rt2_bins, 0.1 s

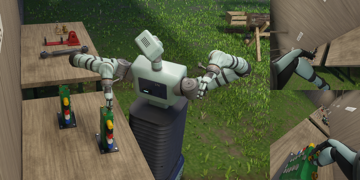R 520 -84 236, 1 -1 -100, 85 52 1, 0, tips 6 31 105, 21 45 105, 5 38 57. L 421 363 400, 33 0 -94, -94 0 -33, 81, tips 13 11 103, 20 -88 105, 5 -90 105. Base. Camera 1702 627 1157, -78 -37 -51, -45 89 4

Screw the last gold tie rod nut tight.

0 128 128 128 128 128 128 255 129 129 127 127 128 128 128 128 128 128 128 128 128 128 128 0 128 128 128 128 128 128 128 128 128 128 128 128
